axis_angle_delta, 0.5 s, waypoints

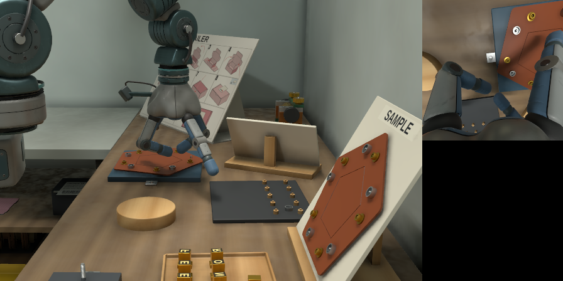R 454 -42 51, 0 2 -100, 98 20 0, 12, tips 0 -16 127, 124 0 139, 0 16 127, -124 0 138. Base. Camera 81 -976 358, 42 87 -26, 90 -44 0

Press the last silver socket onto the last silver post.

position: 9.5 -18.3 -0.4; rotation: 0.00 0.01 1.00 24.5; gripper: 1.2; thumb: 0.0 0.0 0.0; index: 0.0 0.0 0.0; middle: 0.0 0.0 0.0; ring: 0.0 0.0 0.0
base: 0.0 0.0 0.0
